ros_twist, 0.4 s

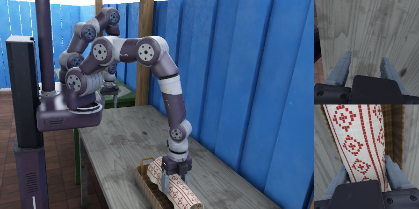R 326 -473 85, 1 0 -100, -100 -2 -1, 68. L 266 254 146, 0 0 -100, 100 1 0, 60. Base. Camera -75 -1128 653, 40 86 -32, 91 -40 7

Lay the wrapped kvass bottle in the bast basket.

right_twist: {linear: {x: -0.021, y: -0.001, z: -0.085}, angular: {x: 0.00, y: 0.00, z: 0.00}}
right_gripper: {position: 0.058}
left_twist: {linear: {x: 0.000, y: 0.000, z: 0.000}, angular: {x: 0.00, y: 0.00, z: 0.00}}
left_gripper: {position: 0.060}
cmd_vel: {linear: {x: 0.000, y: 0.000}, angular: {z: 0.000}}
